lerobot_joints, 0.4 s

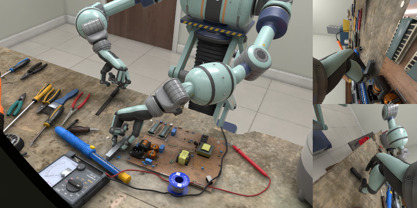R joints 52 49 -48 102 89 -66 -68, 560 -186 792, 41 5 -91, -13 99 0, 15, tips 17 26 106, 17 68 108, 6 43 74, -10 40 66. L joints 71 6 -63 42 83 -39 -89, 787 -18 779, 70 -3 -71, 5 100 1, 2, tips 15 -34 124, 16 -58 125, 7 -44 69, -10 -40 60. Torso joints 260. Camera 1389 364 1403, -76 -34 -56, -45 89 7
{"right_j1.pos": 51.6, "right_j2.pos": 49.5, "right_j3.pos": -48.2, "right_j4.pos": 101.7, "right_j5.pos": 88.6, "right_j6.pos": -65.9, "right_j7.pos": -67.7, "right_grip.pos": 16, "right_thumb_x.pos": 16.6, "right_thumb_y.pos": 25.8, "right_thumb_z.pos": 106.3, "right_index_x.pos": 17.2, "right_index_y.pos": 68.2, "right_index_z.pos": 107.6, "right_middle_x.pos": 6.0, "right_middle_y.pos": 43.4, "right_middle_z.pos": 73.8, "right_ring_x.pos": -9.9, "right_ring_y.pos": 40.0, "right_ring_z.pos": 65.6, "left_j1.pos": 70.6, "left_j2.pos": 5.5, "left_j3.pos": -63.2, "left_j4.pos": 41.9, "left_j5.pos": 82.6, "left_j6.pos": -39.2, "left_j7.pos": -88.9, "left_grip.pos": 2, "left_thumb_x.pos": 15.4, "left_thumb_y.pos": -33.8, "left_thumb_z.pos": 123.7, "left_index_x.pos": 15.9, "left_index_y.pos": -57.8, "left_index_z.pos": 124.9, "left_middle_x.pos": 6.5, "left_middle_y.pos": -43.8, "left_middle_z.pos": 68.8, "left_ring_x.pos": -9.7, "left_ring_y.pos": -40.1, "left_ring_z.pos": 60.4, "t1.pos": 259.5}

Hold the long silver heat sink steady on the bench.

{"right_j1.pos": 51.6, "right_j2.pos": 49.5, "right_j3.pos": -48.2, "right_j4.pos": 101.7, "right_j5.pos": 88.6, "right_j6.pos": -65.8, "right_j7.pos": -67.7, "right_grip.pos": 16, "right_thumb_x.pos": 16.6, "right_thumb_y.pos": 25.6, "right_thumb_z.pos": 106.3, "right_index_x.pos": 16.7, "right_index_y.pos": 67.8, "right_index_z.pos": 107.7, "right_middle_x.pos": 5.9, "right_middle_y.pos": 43.4, "right_middle_z.pos": 74.0, "right_ring_x.pos": -9.2, "right_ring_y.pos": 40.1, "right_ring_z.pos": 65.4, "left_j1.pos": 71.2, "left_j2.pos": 10.4, "left_j3.pos": -72.8, "left_j4.pos": 55.3, "left_j5.pos": 66.0, "left_j6.pos": -34.2, "left_j7.pos": -58.5, "left_grip.pos": 0, "left_thumb_x.pos": 16.4, "left_thumb_y.pos": -44.5, "left_thumb_z.pos": 120.3, "left_index_x.pos": 17.6, "left_index_y.pos": -47.6, "left_index_z.pos": 121.3, "left_middle_x.pos": 6.5, "left_middle_y.pos": -43.9, "left_middle_z.pos": 64.9, "left_ring_x.pos": -9.8, "left_ring_y.pos": -41.1, "left_ring_z.pos": 57.5, "t1.pos": 260.0}
